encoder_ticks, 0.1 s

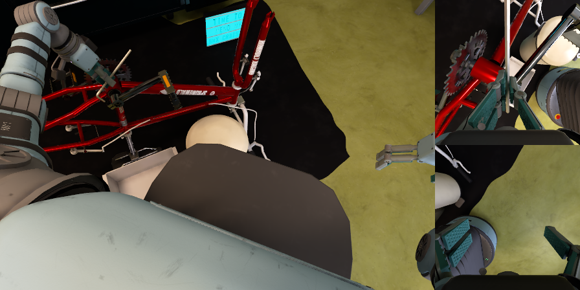R joints 31 24 83 22 -114 -3, 429 -354 629, 0 0 -100, 0 -100 0, 120. L joints 30 49 57 54 -91 -38, 416 505 631, 19 -18 -97, -26 -96 13, 4. Torso joints 133. Camera 77 22 1192, 40 15 -90, 35 -94 0
2399,2319,2988,2302,750,2010,120,2392,2601,2699,2668,1015,1620,4,133

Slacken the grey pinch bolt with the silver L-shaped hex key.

2398,2320,2989,2303,750,2011,120,2400,2600,2693,2666,1007,1616,0,133
